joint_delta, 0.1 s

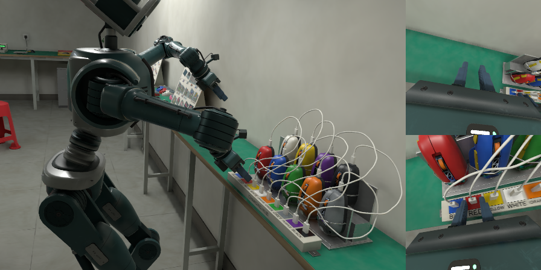R joints 84 36 -110 122 26 -68 92, 472 -72 849, 68 18 -71, 26 -97 0, 28. L joints 123 61 -107 140 65 -88 93, 426 241 1050, 69 18 -71, 25 -97 0, 26. Torso joints 348. Base. Camera 190 -1158 1307, 12 95 -28, 99 -10 7

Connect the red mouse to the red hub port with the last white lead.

R507508504519507489499500 B500500500
